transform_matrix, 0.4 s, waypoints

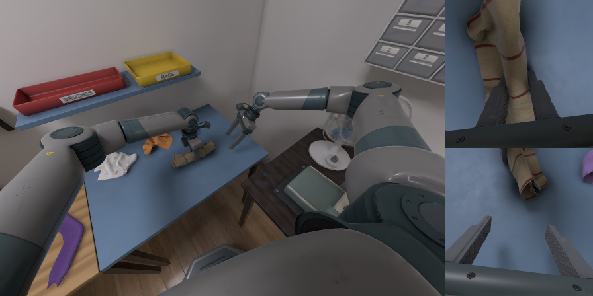R 617 -279 79, 12 51 -85, 98 -22 1, 90. L 625 -85 15, 1 0 -100, -98 -20 -1, 30. Base. Head -23 49. Camera 128 -33 650, 60 -25 -76, -38 -92 0
right matrix: 0.183 0.976 0.120 0.617 0.829 -0.219 0.515 -0.279 0.529 0.005 -0.849 0.079; gripper: 0.090
left matrix: 0.203 -0.979 0.007 0.625 -0.979 -0.203 0.000 -0.085 0.001 -0.007 -1.000 0.015; gripper: 0.030
base: 0.000 0.000 0.000
head: -0.395 0.858

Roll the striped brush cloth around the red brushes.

right matrix: 0.186 0.975 0.122 0.618 0.830 -0.222 0.512 -0.279 0.526 0.006 -0.850 0.079
left matrix: 0.201 -0.980 0.001 0.625 -0.980 -0.201 -0.003 -0.086 0.004 0.000 -1.000 0.014; gripper: 0.020
base: 0.000 0.000 -0.001
